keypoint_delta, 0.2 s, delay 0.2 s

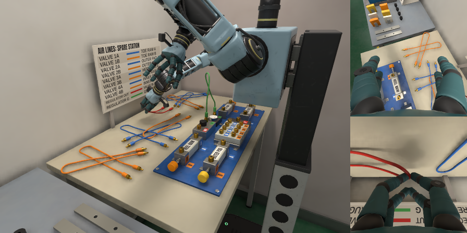R -162 420 1068, -53 79 31, -50 0 -86, 0, tips 18 -6 131, 19 10 132, -19 4 132, -19 -5 132. L -54 181 739, -50 77 -41, -64 0 77, 112, tips 19 66 131, 19 -66 131, -19 -66 131, -19 66 131. Base. Camera 495, -1 40 92, 100 2 0

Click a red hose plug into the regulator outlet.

R482544465498499500498499500t500533475i500453459m500455454r500545455 L500500500 B500500500
